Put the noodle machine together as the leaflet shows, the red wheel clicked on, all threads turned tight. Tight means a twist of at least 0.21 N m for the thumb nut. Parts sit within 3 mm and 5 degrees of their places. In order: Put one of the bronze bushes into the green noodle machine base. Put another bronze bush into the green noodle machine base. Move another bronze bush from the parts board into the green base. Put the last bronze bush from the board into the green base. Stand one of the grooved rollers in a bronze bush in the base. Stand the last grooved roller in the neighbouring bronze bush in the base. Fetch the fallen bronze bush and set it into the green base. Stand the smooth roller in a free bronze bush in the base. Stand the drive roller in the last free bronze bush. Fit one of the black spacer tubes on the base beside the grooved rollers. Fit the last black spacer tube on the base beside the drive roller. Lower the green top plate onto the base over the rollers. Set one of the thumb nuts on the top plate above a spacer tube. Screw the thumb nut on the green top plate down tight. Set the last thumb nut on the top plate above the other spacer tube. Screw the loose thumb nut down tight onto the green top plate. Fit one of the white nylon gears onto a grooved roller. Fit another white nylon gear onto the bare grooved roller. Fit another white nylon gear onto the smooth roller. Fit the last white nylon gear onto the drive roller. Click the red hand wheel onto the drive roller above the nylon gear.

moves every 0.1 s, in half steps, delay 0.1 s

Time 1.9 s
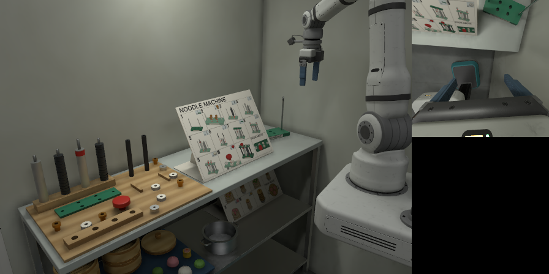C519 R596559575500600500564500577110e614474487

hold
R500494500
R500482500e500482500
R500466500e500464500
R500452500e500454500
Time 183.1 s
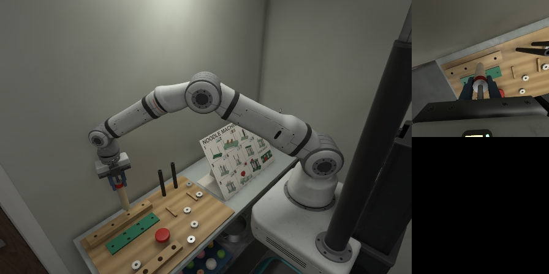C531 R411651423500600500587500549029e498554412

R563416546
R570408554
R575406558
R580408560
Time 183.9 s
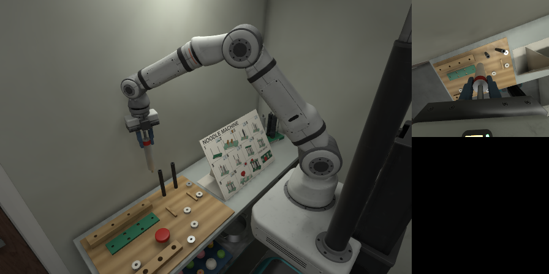C531 R442618447499600500587501549029e528525420

R600448576
R601450577
R601450577
R601452579
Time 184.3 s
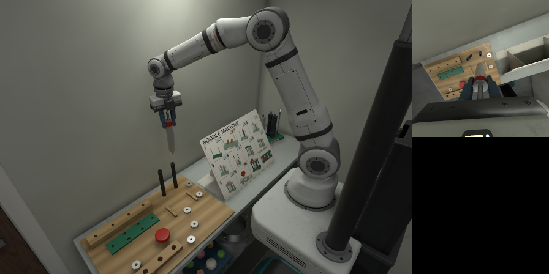C531 R466606465499600500587501549029e544518422

R601456579
R602462579
R604468580
R606472581
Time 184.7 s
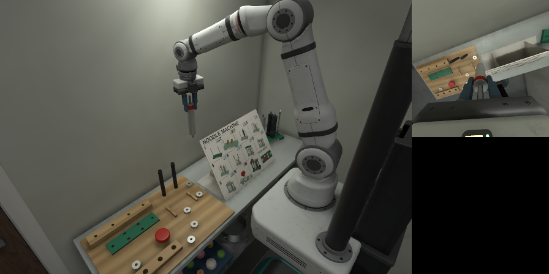C531 R484599479499600500587501549029e556514423

R606476581
R605478583
R605480583
R605486583501500498500
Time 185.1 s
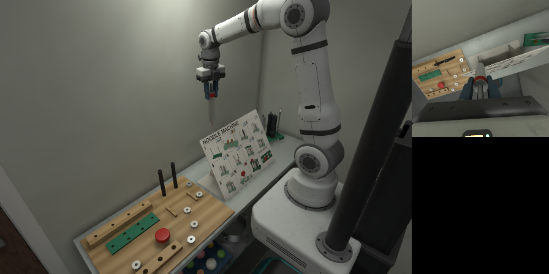C531 R507594496499600500587501549029e564513425

R607492584
R606496585
R606496585
R607496584
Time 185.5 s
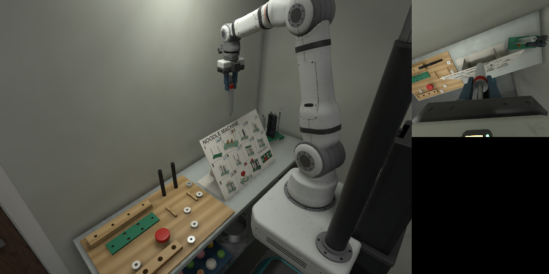C531 R529593513499600500587501549029e568514431

R607496584
R606498585
R606500585
R607502584
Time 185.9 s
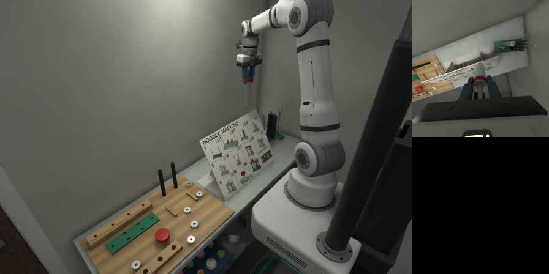C531 R554592533499600500587501549029e573517442

R605510583
R596538574
R582570566
R567596555501500498500
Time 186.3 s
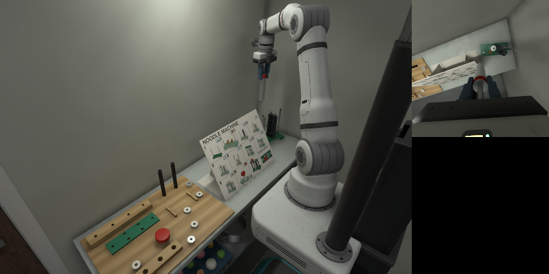C531 R572598547499600500587500549029e579525456

R556610545
R541622532
R523628521
R508632512
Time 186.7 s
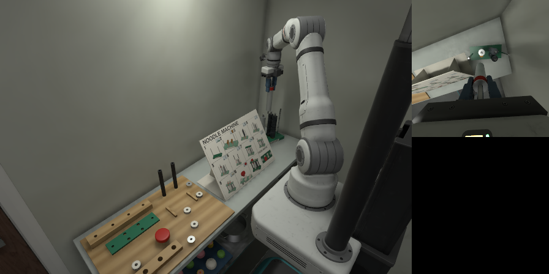C531 R583621555500600500587500549029e582533467

R499632508
R496622505
R496608505
R497582503
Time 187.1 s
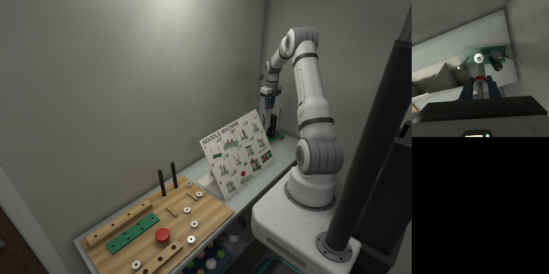C531 R583651557500600500587500549029e582543477

R497556503
R499526502
hold
hold
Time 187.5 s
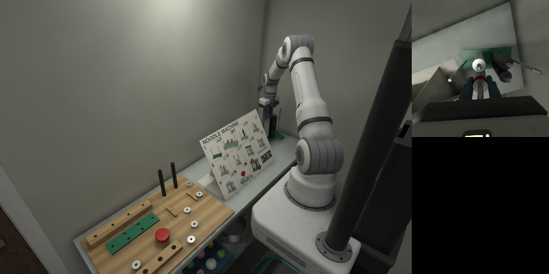C531 R583659557500600500587499549029e582546480

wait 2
R500498500
R498502499
R496506500
R497508501
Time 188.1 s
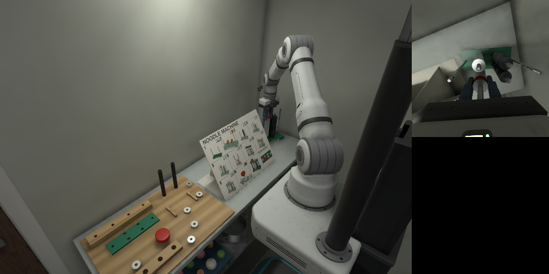C531 R582659557500600501587499549029e582547480

R499508502
R500508500
R500508500
R500510500
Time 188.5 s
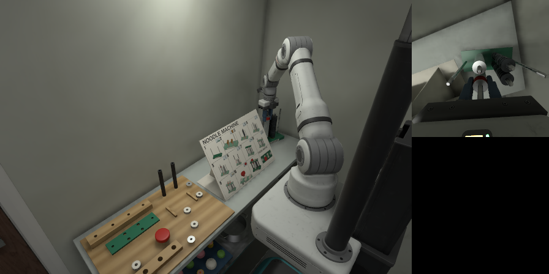C531 R582661558500600501587499549029e582548481

R501510498
R501508498
R500506500
R500508500
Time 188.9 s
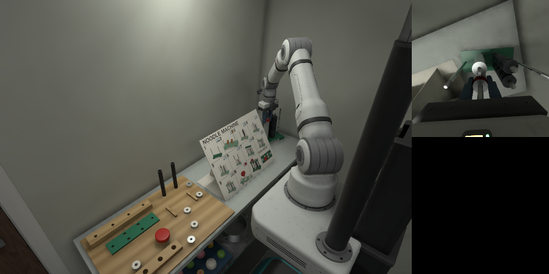C531 R582664558500600501587499549029e582549482

R500508500
R500508500
R500506500
R500504500
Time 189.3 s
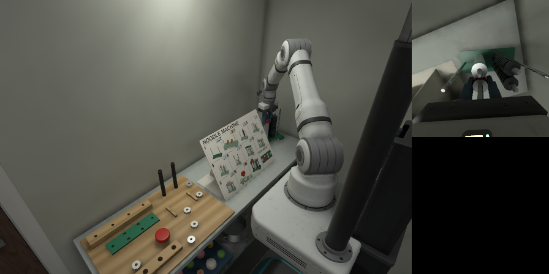C531 R582666558500600501587499549029e582550483

hold
hold
R500498500
hold
